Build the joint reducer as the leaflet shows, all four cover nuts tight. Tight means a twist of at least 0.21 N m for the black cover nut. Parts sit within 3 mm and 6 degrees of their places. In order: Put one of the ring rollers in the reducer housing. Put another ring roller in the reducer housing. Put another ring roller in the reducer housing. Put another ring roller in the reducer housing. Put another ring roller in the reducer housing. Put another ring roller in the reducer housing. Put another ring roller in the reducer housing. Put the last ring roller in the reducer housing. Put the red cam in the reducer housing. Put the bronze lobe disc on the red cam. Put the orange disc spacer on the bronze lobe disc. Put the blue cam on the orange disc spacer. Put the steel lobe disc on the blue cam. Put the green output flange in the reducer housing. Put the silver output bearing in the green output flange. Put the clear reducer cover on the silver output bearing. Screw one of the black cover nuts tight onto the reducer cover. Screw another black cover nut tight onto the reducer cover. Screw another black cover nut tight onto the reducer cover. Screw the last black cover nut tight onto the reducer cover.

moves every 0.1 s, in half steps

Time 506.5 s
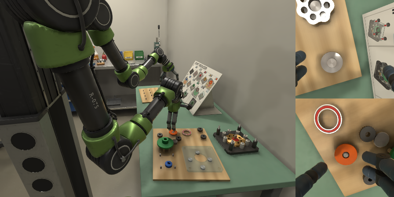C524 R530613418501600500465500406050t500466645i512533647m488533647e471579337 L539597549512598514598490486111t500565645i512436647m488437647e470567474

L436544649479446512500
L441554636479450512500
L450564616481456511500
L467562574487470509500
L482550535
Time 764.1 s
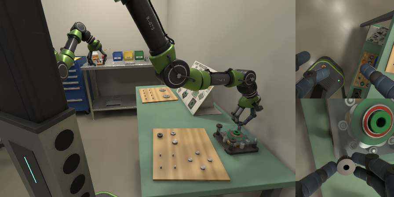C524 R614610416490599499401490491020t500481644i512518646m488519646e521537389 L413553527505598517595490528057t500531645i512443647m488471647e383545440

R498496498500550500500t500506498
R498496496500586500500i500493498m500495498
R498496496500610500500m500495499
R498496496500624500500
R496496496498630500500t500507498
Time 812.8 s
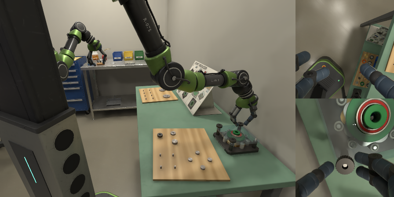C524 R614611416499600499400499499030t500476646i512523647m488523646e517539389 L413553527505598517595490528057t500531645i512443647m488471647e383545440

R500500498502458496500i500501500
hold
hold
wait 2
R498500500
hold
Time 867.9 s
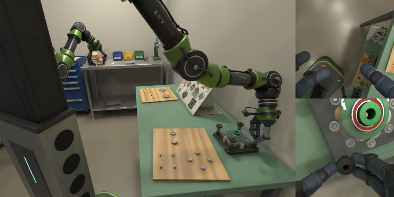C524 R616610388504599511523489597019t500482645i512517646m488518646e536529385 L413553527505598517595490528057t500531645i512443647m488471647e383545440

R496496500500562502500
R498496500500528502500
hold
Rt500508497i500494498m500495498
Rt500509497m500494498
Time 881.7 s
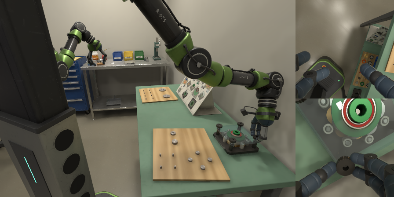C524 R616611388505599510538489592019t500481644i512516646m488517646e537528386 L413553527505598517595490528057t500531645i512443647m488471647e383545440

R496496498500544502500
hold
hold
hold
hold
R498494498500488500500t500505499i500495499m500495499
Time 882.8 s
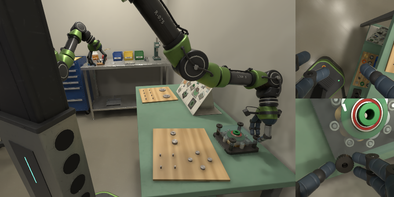C524 R616609388501599511503489599025t500477645i512519647m488520647e534530385 L413553527505598517595490528057t500531645i512443647m488471647e383545440

R500496498498370498500i500503500m500502500
R500498498498370498500i500503500m500502500
R500500498498370498500
R500502500500372498500t500499501
R498504500500378498500
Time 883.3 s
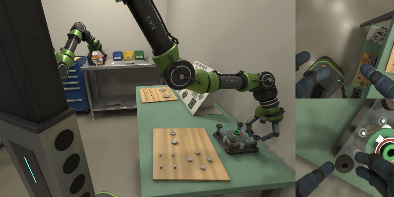C524 R617610389491599507421489560030t500476645i512523647m488523647e523537383 L413553527505598517595490528057t500531645i512443647m488471647e383545440

R500504500500392496500
R500502498500426496500
hold
R498500498500486498500
hold
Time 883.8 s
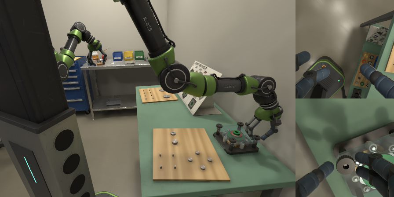C524 R617610389490600502402490515031t500475646i512523647m488523647e520538381 L413553527505598517595490528057t500531645i512443647m488471647e383545440

hold
hold
Rt500506500i500494500m500495500
hold
Rt500506500i500494500m500495500
Rm500495500
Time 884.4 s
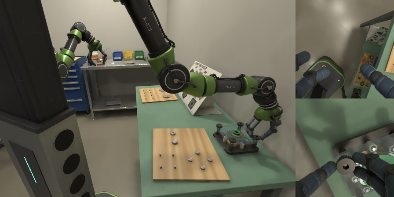C524 R617611389491600502402490514022t500480646i512519647m488519647e520538381 L413553527505598517595490528057t500531645i512443647m488471647e383545440

R498498498500520500500t500501499i500499499m500498500
R496498496500556500500t500506498i500495498m500497499
R496498496502594502500t500511496i500492497m500494497
R496498496502620500500
R496498496500636500500
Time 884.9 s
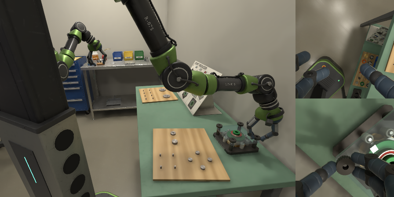C524 R617611389491599507417489555019t500481646i512517647m488517646e522537382 L413553527505598517595490528057t500531645i512443647m488471647e383545440

R494496496498642500500t500512496i500492498m500494498
R494496498498646500500t500513495i500491497m500493498
R494496498498646502500m500492498
R494496498500640502500
R494496500500630502500
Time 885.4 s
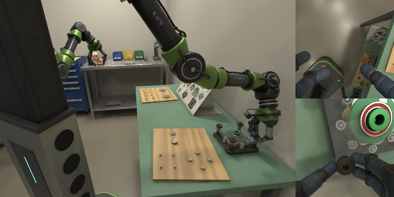C524 R616611388502599511505489599019t500481645i512517647m488517646e534530385 L413553527505598517595490528057t500531645i512443647m488471647e383545440

R494496500500602502500
R494496500500562502500
Rt500511497i500492498m500493498
Rt500509497m500494498
R496496500500502500500i500493498m500495498
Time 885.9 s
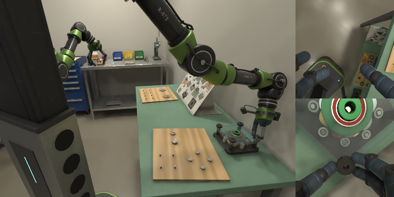C524 R616611388506599509548489587019t500481645i512518647m488517646e540526385 L413553527505598517595490528057t500531645i512443647m488471647e383545440

Rt500510496i500492497m500494497
Rt500511496i500491497m500493497
Rt500512495i500490496m500491497
Rt500512496
R498496500500498500500t500509497i500493498m500494498
R498492500500486500500t500502500i500498500m500498500
R498490500500468500500t500499500i500501500m500501500
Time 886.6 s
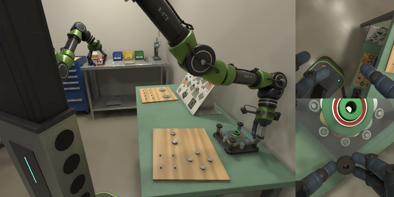C524 R616610388505599509545489589020t500480646i512518647m488518646e540526386 L413553527505598517595490528057t500531645i512443647m488471647e383545440

R498490500500432500500t500498500i500502500m500503500
R500490500500402500500t500497500i500503500m500504500
R500492498500380498500t500497500i500504500m500504500
R500494498500372498500t500498499m500502500
R500496498498370498500
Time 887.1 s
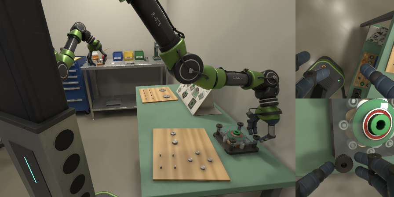C524 R616609389497599511473488596029t500476645i512522647m488522646e531532385 L413553527505598517595490528057t500531645i512443647m488471647e383545440

R500498498498370498500i500502500
R500500498498370498500m500501500
R500502500500372498500
R500504500500380496500
R500504498500396496500m500501500
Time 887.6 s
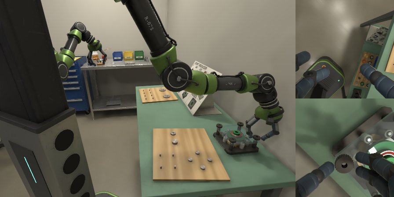C524 R617610389490599504407489536030t500476645i512524647m488523646e522537382 L413553527505598517595490528057t500531645i512443647m488471647e383545440

R500502498500430496500
hold
R498500498
hold
hold
Ri500498499m500499500
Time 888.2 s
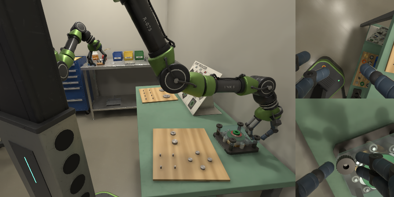C524 R617611389491600502402490515031t500476645i512524647m488524646e520538381 L413553527505598517595490528057t500531645i512443647m488471647e383545440

Rt500504500i500494499m500495500
hold
Ri500495500m500495500
Rt500504500i500496500m500495500
Rt500499500i500501500m500495500
Rt500502499i500498499m500498499
Rt500506498i500494498m500496498
Rt500510496i500492497m500494497
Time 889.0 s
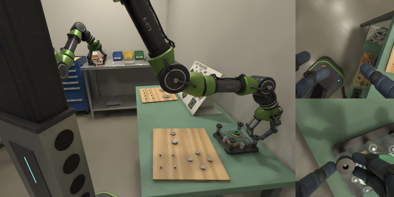C524 R617611389491600502402490515021t500480645i512518646m488518647e520538381 L413553527505598517595490528057t500531645i512443647m488471647e383545440

R498498498500522500500t500507498i500494498m500495498
R496498498500558500500t500507498m500495498
R496496496500596502500m500494498
R496498496500624500500
R496498496500638500500t500508497i500494498
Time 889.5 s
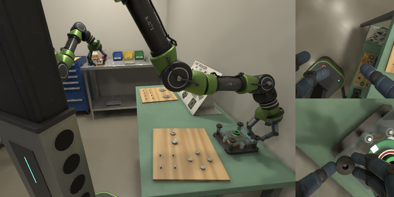C524 R617611389491599507418489556020t500480645i512517646m488517646e523537382 L413553527505598517595490528057t500531645i512443647m488471647e383545440

R494496496500644500500t500510497i500493498m500493498
R494496498500646500500i500492498
R494496498498646500500t500510497
R494496498498638502500
R494496498500630502500
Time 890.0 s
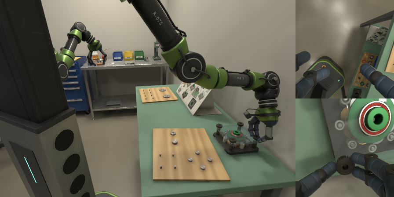C524 R616611388502599511507489599019t500481645i512517646m488517646e534530385 L413553527505598517595490528057t500531645i512443647m488471647e383545440

R494496498500598502500
R494496498500558502500
hold
hold
R496496500500502500500
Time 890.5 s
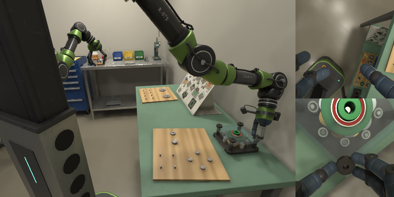C524 R616611388506599510549489587019t500481644i512517646m488517646e540526385 L413553527505598517595490528057t500531645i512443647m488471647e383545440

hold
hold
R496494500500486500500t500507498i500494498m500494498
R498492500500470500500t500502499i500498499m500498499
R498490500500434500500t500499500i500501500m500501500
R500488500500404498500t500498500i500502500m500503500
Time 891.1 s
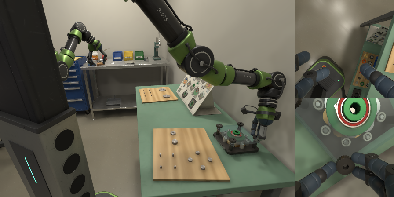C524 R616610388504599510535489593021t500479645i512518647m488518646e538527386 L413553527505598517595490528057t500531645i512443647m488471647e383545440

R498490498500382498500t500497500i500503500m500504500
R500494498500372498500i500503500
R500498498498370498500
R502498498498370498500
R500500500498370498500
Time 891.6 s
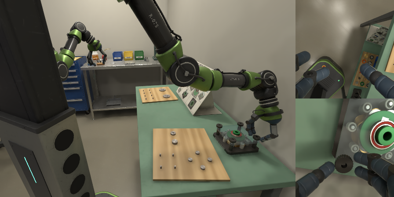C524 R616609389494599510449489585028t500477645i512521647m488522646e527535384 L413553527505598517595490528057t500531645i512443647m488471647e383545440

R500502500500370498500i500502500m500502500
R498504500500378496500
R500504498500392496500t500499500
R500502498500426496500
hold
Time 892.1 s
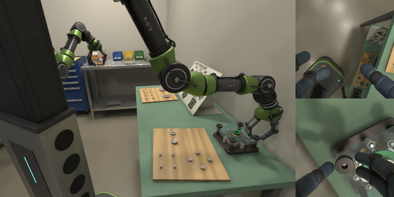C524 R617610389490599502403490520030t500476645i512523647m488523647e520538381 L413553527505598517595490528057t500531645i512443647m488471647e383545440

Rt500500501
hold
hold
R498498498
Rt500506500i500495500m500495500
hold
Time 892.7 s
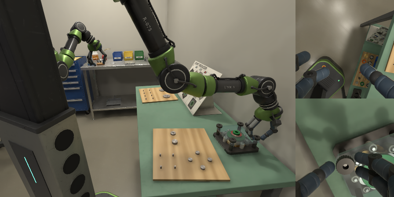C524 R617611389490600502402490514026t500478646i512521647m488521647e520538381 L413553527505598517595490528057t500531645i512443647m488471647e383545440

Rt500506500i500495500m500495500
Rt500501500i500495500m500495500
Ri500499500m500495500
Rt500506498i500497499m500497499
Rt500511496i500494498m500495498
Rt500515495i500491497m500492497
R498498498500520500500t500514495i500491497m500492497
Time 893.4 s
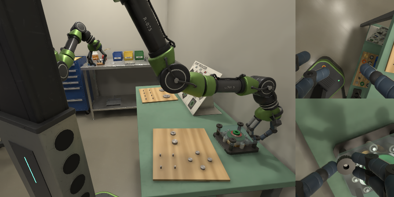C524 R617611389490600502402490515019t500482645i512518647m488518647e520538381 L413553527505598517595490528057t500531645i512443647m488471647e383545440

R496498498500556500500
R494498498500594500500m500491497
R494498496500620500500i500491497
R494498498500636500500
R494498498500644500500
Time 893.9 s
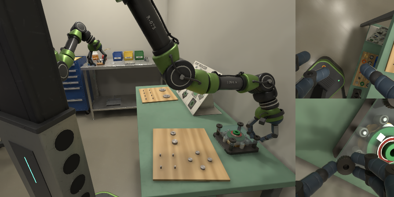C524 R617611388494599509437489577019t500481646i512517646m488518647e524536383 L413553527505598517595490528057t500531645i512443647m488471647e383545440

R494498498500646500500
R494498498500646500500
R494498500498640502500
R494498500498632502500
R494496500498604502500
